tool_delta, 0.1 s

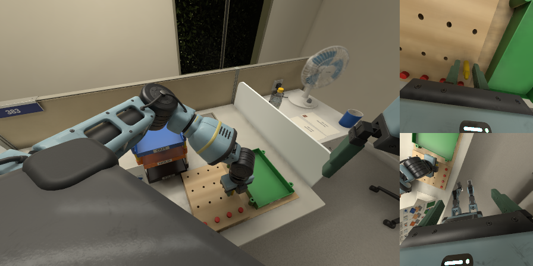R 251 204 100, 0 100 0, 84 0 -54, 110. L 134 609 286, 0 100 1, 94 0 35, 30. Base. Head 32 44. Camera 658, 0 69 72, 100 0 0

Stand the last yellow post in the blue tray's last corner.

R500500500 L500500500500500500470 B500500500
